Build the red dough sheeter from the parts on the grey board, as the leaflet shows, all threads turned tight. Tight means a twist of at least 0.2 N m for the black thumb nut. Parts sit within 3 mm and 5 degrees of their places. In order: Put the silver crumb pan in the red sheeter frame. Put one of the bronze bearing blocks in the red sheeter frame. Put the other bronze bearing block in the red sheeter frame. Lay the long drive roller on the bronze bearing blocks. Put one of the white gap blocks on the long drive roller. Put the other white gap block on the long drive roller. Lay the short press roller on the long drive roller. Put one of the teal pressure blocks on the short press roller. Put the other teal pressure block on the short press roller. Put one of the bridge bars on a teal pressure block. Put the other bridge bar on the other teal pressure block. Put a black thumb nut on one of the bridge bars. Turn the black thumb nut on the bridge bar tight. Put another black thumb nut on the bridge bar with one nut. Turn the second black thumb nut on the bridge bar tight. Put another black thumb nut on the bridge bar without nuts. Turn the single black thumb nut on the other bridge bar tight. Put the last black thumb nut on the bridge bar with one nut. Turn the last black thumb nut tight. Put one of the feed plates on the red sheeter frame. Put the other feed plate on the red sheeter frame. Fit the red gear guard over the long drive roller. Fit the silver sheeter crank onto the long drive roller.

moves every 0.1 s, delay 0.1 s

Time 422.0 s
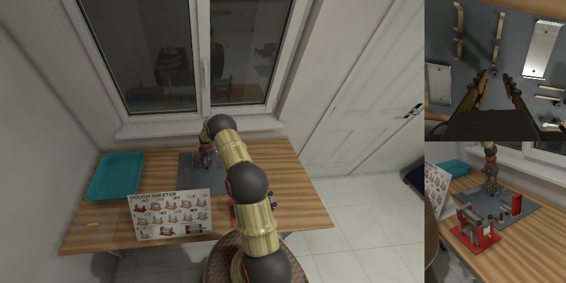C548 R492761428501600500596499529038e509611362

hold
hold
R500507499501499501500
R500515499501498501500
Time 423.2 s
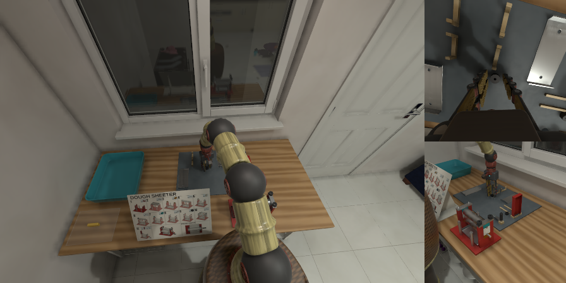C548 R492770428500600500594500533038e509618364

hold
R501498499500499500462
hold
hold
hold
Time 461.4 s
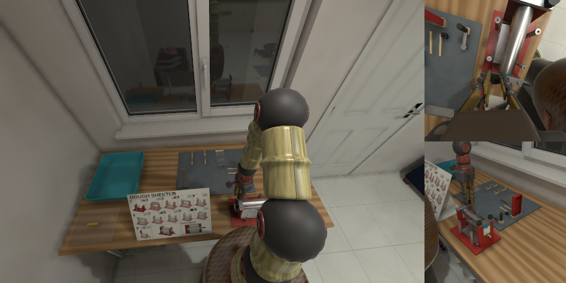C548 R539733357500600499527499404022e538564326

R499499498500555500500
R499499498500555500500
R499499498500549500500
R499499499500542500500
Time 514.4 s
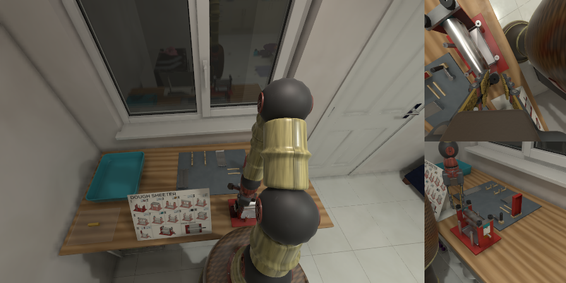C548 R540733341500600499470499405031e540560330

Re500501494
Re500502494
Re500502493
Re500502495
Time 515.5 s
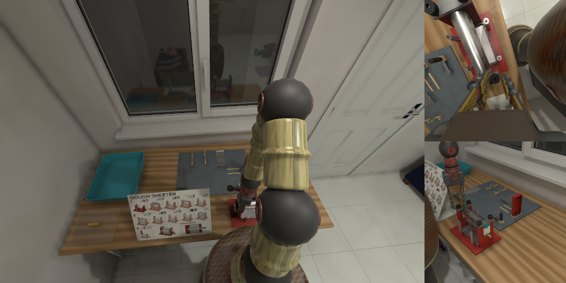C548 R540733341500600499477499403031e540561330

R500499499501468501500
R500499499500465501500
R500499498500473501500
R500498499500487501500
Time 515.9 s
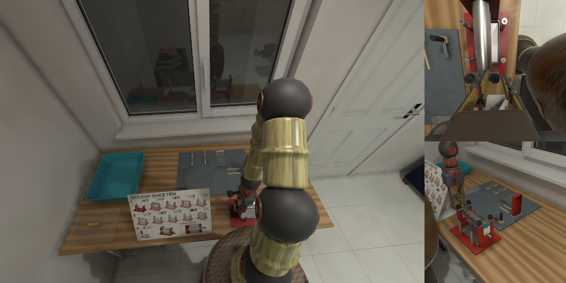C548 R540733341500600499524499403031e540560332

Re498504475
Re498505471
Re498505470
hold
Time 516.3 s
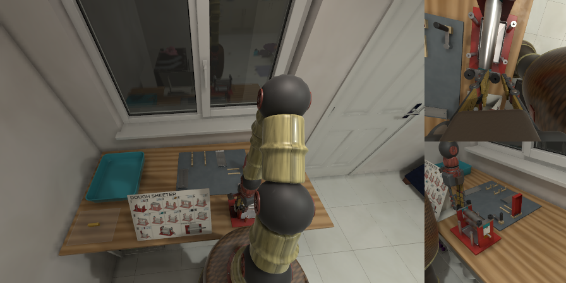C548 R540733341500600499530499405031e540560333

hold
R500499499500500500469
hold
hold
hold
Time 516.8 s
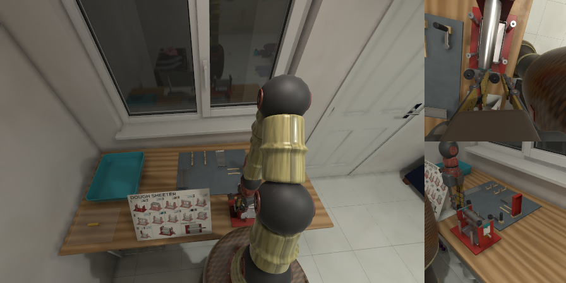C548 R540733341500600499530499404031e540560333

hold
hold
hold
hold
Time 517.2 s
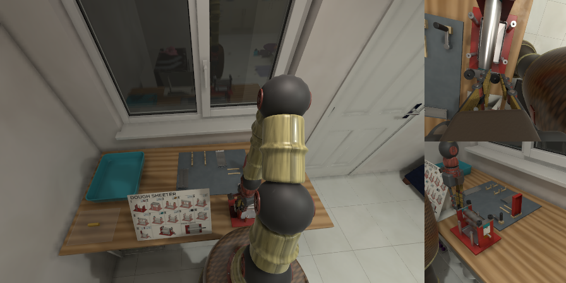C548 R540733341500600499530499404023e540560333

hold
hold
R500498498500510500500
R500498498500527500500
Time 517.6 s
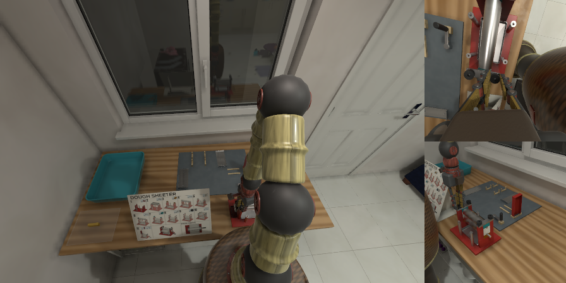C548 R540733341500600499530499404022e540560333

R500498498500539500500e499500504
R500498498500535500500
R500498498500526500500
R500498498500520500500e498501495
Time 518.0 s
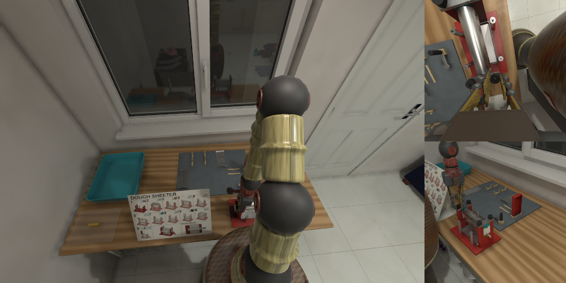C548 R541734341500600499485499401022e540561334

R500498498500519500500
R500498498500519500500
R500498498500519500500
R500498498500522500500
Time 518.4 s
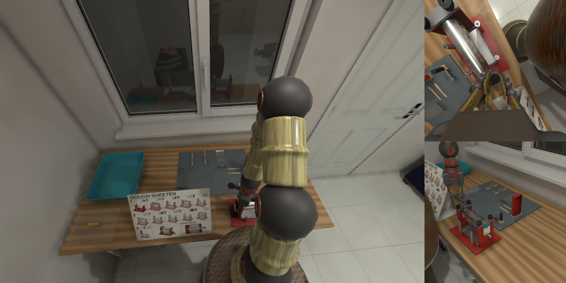C548 R540733341500600499457499410022e540560331

R500498498500530500500
R500498498500532500500
R500498498500527500500
R500498498500519500500
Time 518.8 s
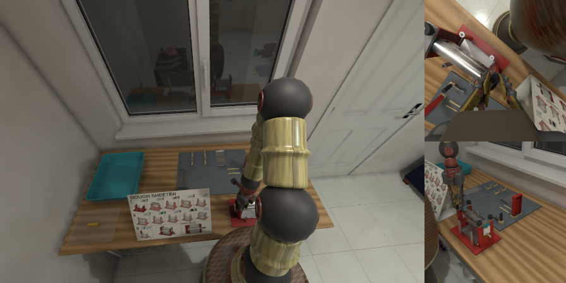C548 R540733341500600499426499433022e540560331

hold
hold
R500499498500499500500
hold
hold
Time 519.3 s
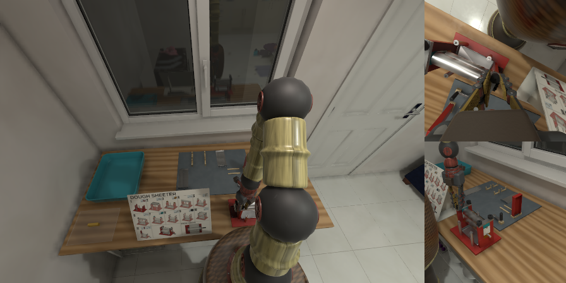C548 R540733341500600499417499445022e540560331

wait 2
R500499498500477500500
R500498498501459500500
R500498498501468500500
R500498498500487500500
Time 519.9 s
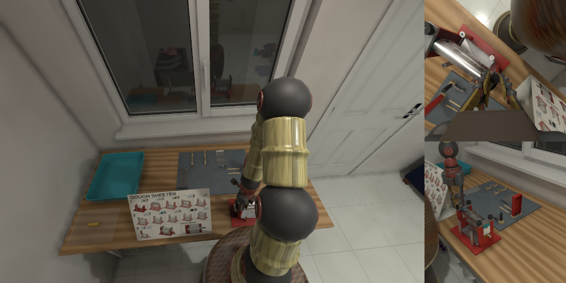C548 R540733341500600499436500423022e540560330

hold
hold
R500498498500512500500
R500498498500522500500
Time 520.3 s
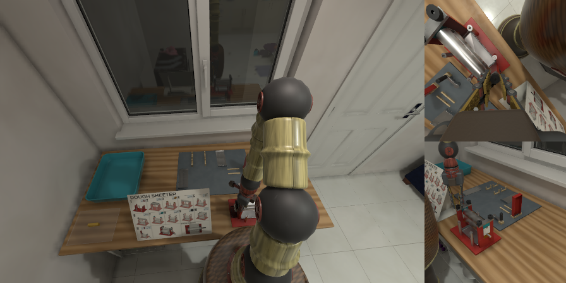C548 R540733341500600499444500417022e540560331

R500497498500517500500
R500497498500507500500
hold
hold
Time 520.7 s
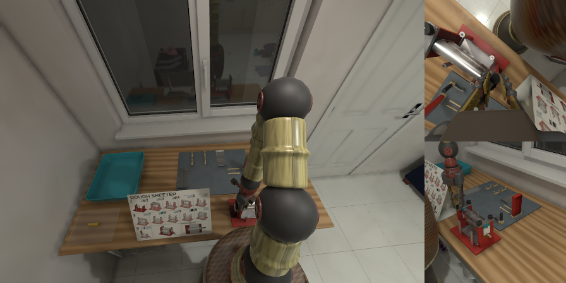C548 R540733341500600499430500429022e540560330

R500497498500507500500
R500497498500512500500
R500497498500509500500
hold
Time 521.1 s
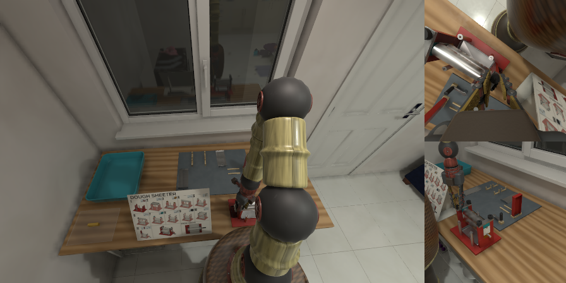C548 R540733341500600499424500435022e540560331

hold
R500499498500500500500
hold
hold
hold
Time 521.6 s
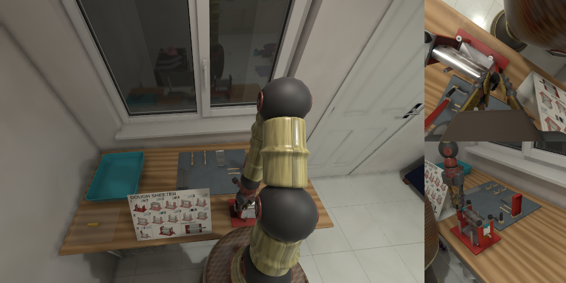C548 R540733341500600499423500436022e540560331

R500499498500500500514
hold
hold
hold
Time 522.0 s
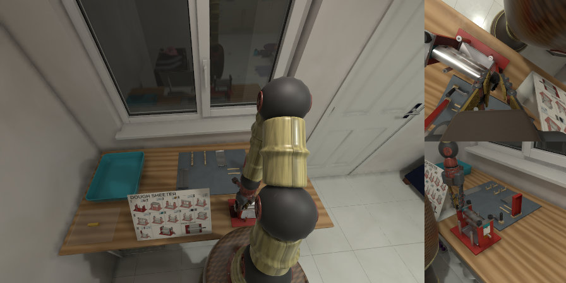C548 R540733341500600499423500436023e539560331

hold
hold
R500497499
R500491499501501500500
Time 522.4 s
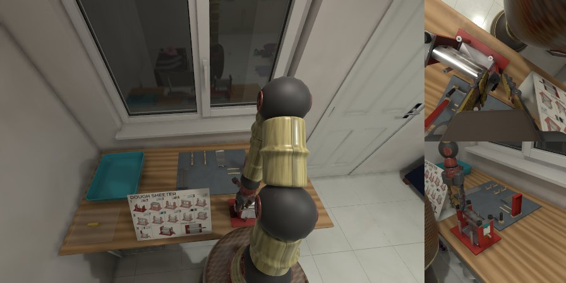C548 R540733341500600499423500436037e539560331

R500486499
R499483499
R499485500
R498487507500498500500
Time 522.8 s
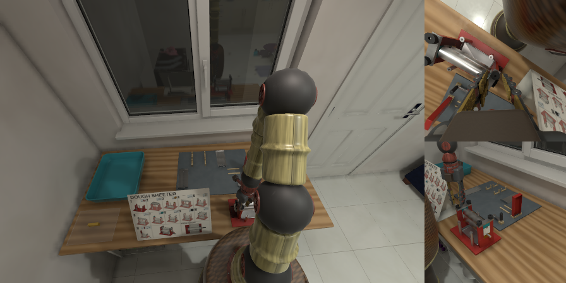C548 R540727341500600500422500437037e539555330

R497487513499495500500e496492493
R496487518499493499500e494495490
R494491533499489499500
R490497551500485499500
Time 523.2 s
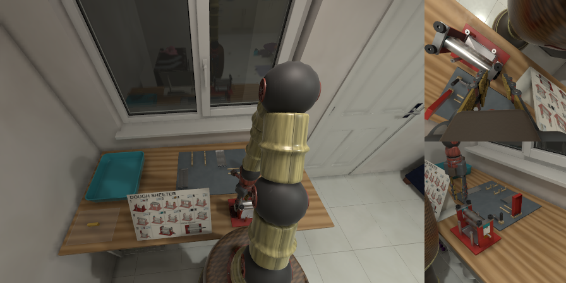C548 R539722348500600500428500431037e538551327

R486505559500482500500
R486506562500481500500
R486509561501481501500
R487512558501481501500
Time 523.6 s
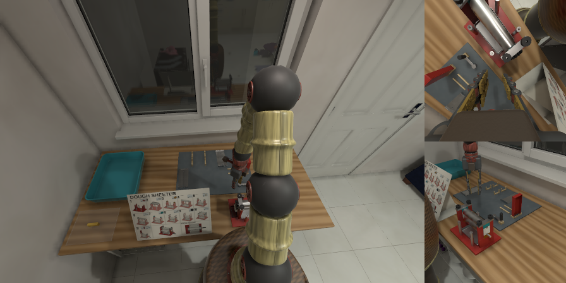C548 R534724373501600499448499415037e534556335

R487516556501481501500
R487519556502482500500
R487524555502483500500
R487528553501483500500
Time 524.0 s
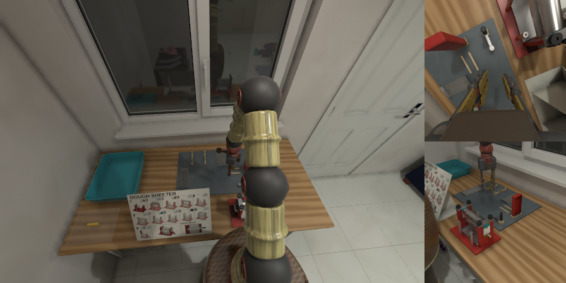C548 R528732398501600499473499404037e531569348

R488530552501484501500
R489531551502484501500
R489530548502485501500
R490529544502486500500
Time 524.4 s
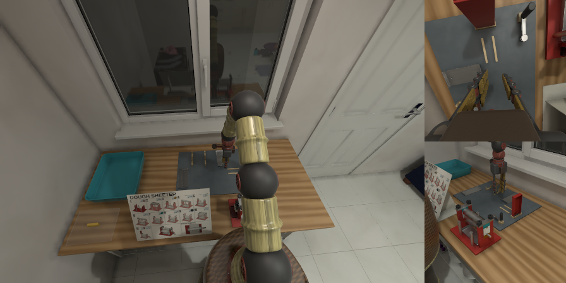C548 R523748423500600499500499400037e527592364

R493527530502490500500
R496525515502495500500
R498517504502498501500
R499509499
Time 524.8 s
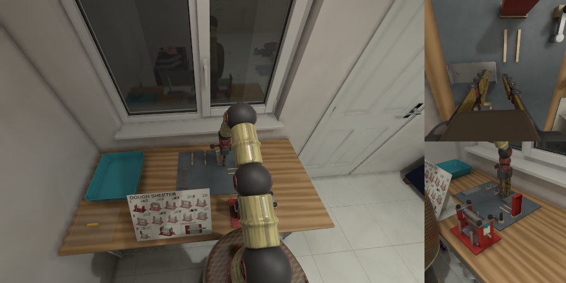C548 R521758432500600499510499400037e526604369

R500502498
R500500498
hold
hold
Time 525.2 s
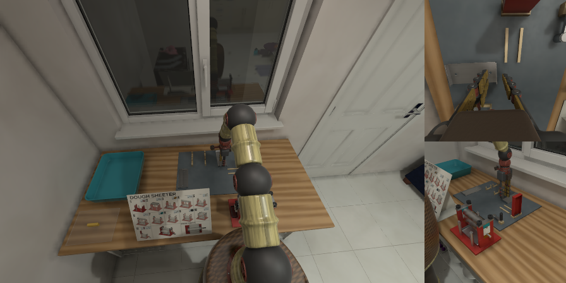C548 R521760433500600500510500401037e526606370

R500498499
hold
hold
R500497498
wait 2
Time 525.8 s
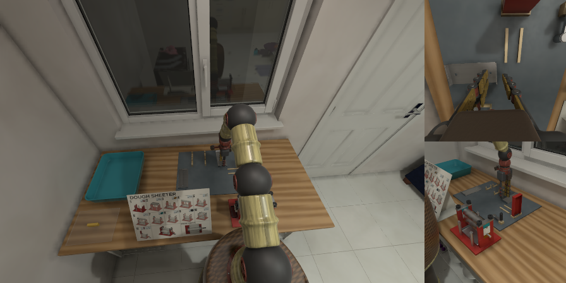C548 R521760432499600500510500401037e526606370

hold
R500507498500500499484
R500515496
R499519495499500499500
R499515497
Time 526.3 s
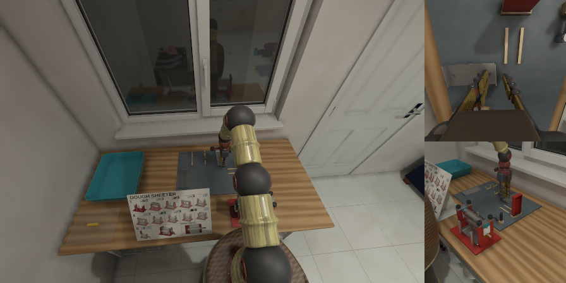C548 R521763432500600500510500401037e526608371

R500510498
R500505498
R500501499
hold
